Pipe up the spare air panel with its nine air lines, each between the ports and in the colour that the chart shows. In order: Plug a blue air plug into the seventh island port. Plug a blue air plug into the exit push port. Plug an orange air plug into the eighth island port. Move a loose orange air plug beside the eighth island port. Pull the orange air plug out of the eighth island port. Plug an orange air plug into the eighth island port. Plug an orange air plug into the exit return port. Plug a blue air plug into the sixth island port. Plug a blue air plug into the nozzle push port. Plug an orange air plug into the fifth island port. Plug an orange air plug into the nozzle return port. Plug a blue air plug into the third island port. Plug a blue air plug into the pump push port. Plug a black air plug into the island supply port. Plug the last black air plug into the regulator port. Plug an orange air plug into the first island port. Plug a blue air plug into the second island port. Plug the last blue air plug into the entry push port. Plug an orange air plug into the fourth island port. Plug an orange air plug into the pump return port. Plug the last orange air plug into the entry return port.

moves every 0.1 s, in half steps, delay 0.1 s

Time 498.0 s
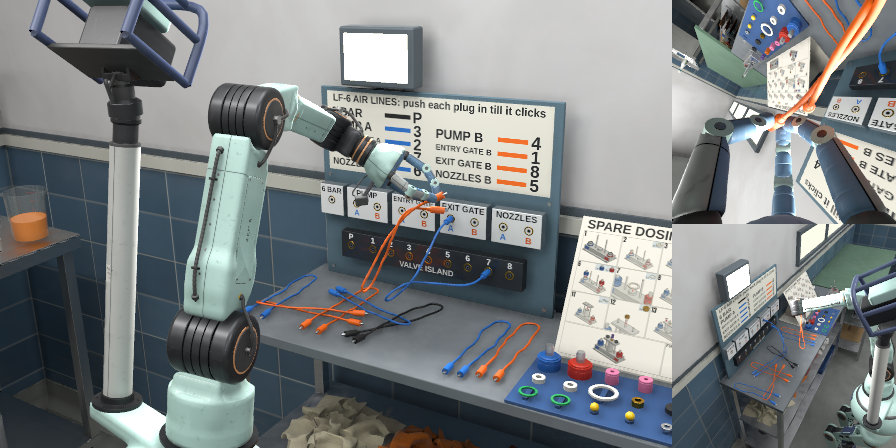C519 R543617638581553476528500596004t500480644i505502647m496501647e462561576

R423554494505522514500
R427560493506522516500
R435566493506522516500
R445574492508522515500
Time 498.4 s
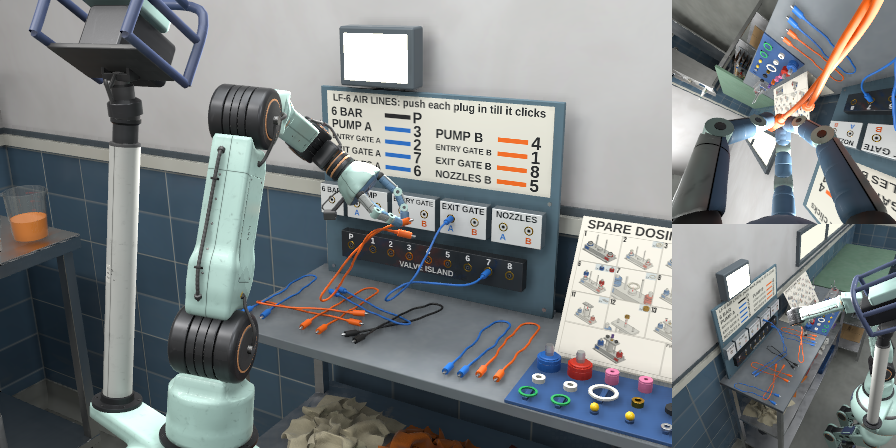C519 R525631637570563465545500590004t500480644i505502647m496501647e461562580

R469584493508520517500
R493592493510516519500
R511594489510512517500
R519592486510510515500
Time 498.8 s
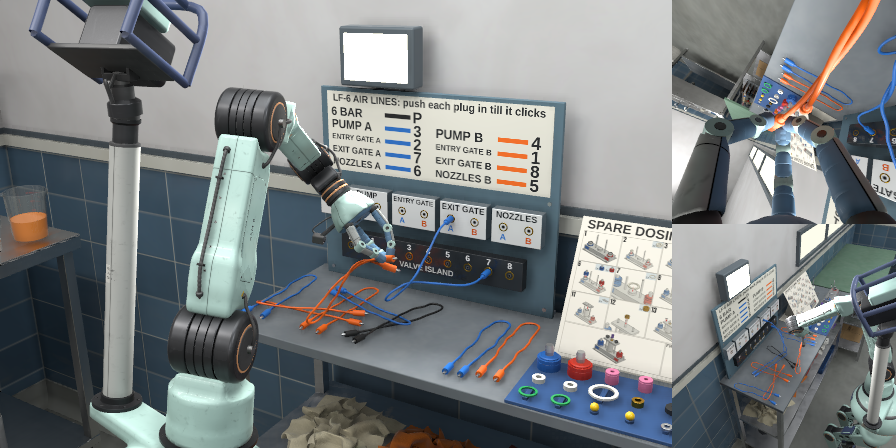C519 R521648635558572462555500584004t500480644i505502647m496501647e463564584

R522592484509508513500
R524592483509506511500
R528588479507502509500
R530588477505500508500
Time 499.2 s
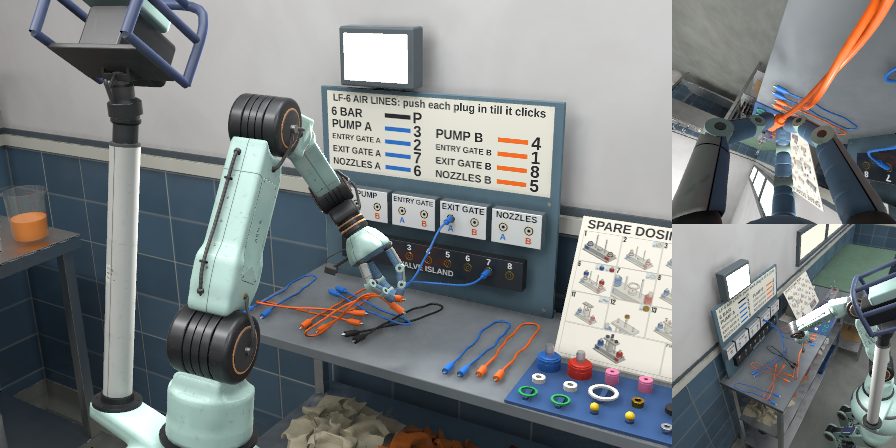C519 R527671631549579464559500581004t500480644i505502647m496501647e470569591

R533586472505498506500
R535584472505498506500
R534582474
R528580477
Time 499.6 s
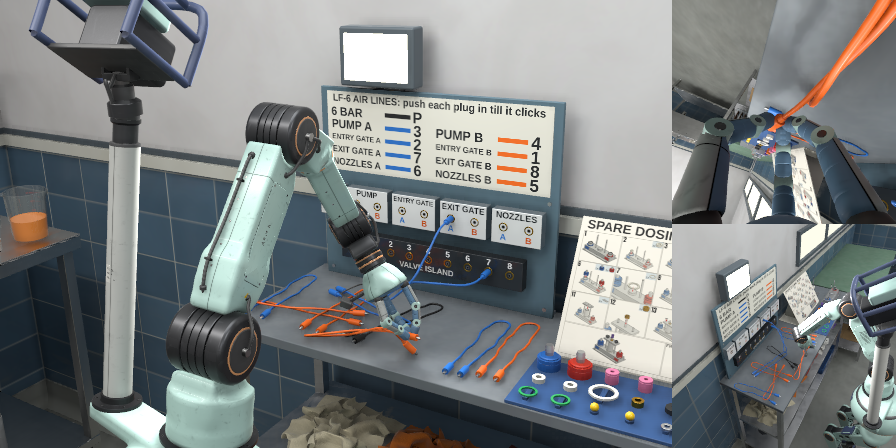C519 R534689625547582466559500581004t500480644i505502647m496501647e477575596

R518558484
R509534491
R504516498t500530482i459477452m540478454
Rt500530481i459476451m541478453
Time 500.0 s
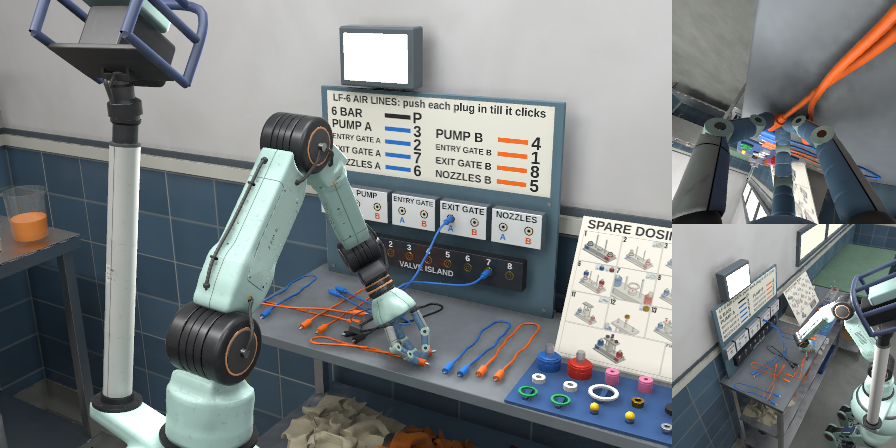C519 R537698623547582466559500581004t500480644i504502647m495501647e481578599

Rt500527484i462478458m538480459
Rt500531481i459477452m541478453
Rt500532479i458476449m542478450
R502500500
R502496500
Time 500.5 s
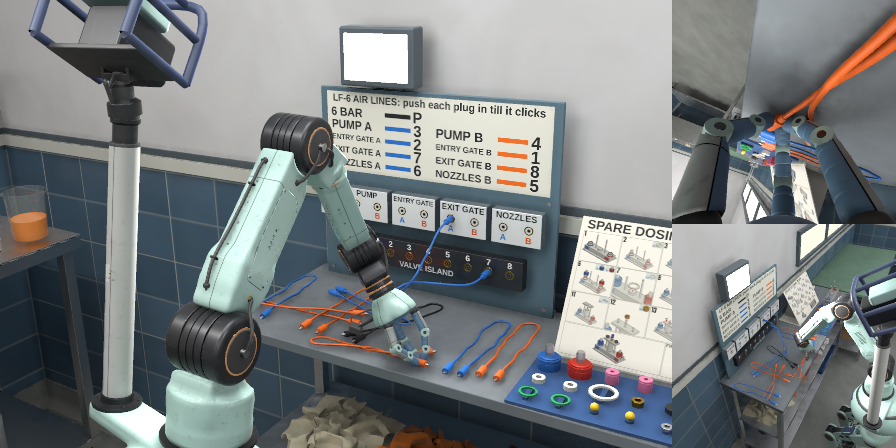C519 R537698623547582466559500581004t500480644i504502647m495501647e481578599

hold
Rt500530481i459477452m540478454
R500498502t500525486i463479462m536481463
Rt500522488i466480467m534482468
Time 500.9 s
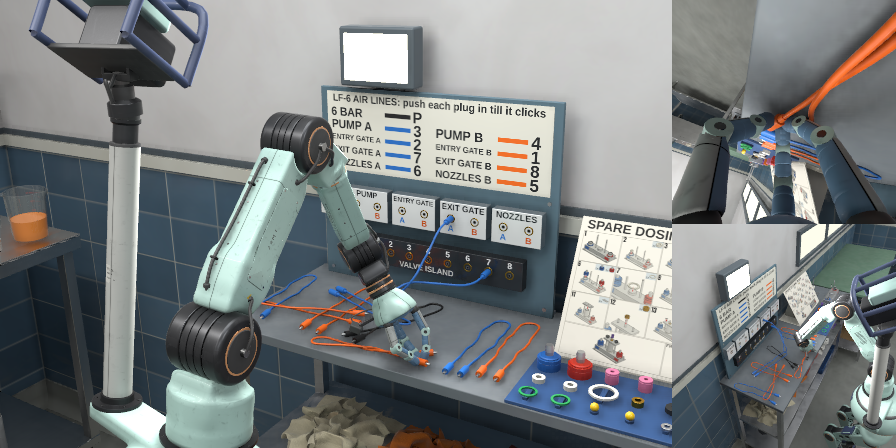C519 R537697623547582466559500581004t500480644i504503647m495501647e481578599

hold
hold
Rt500523488
Rt500488500i497498496m501501498
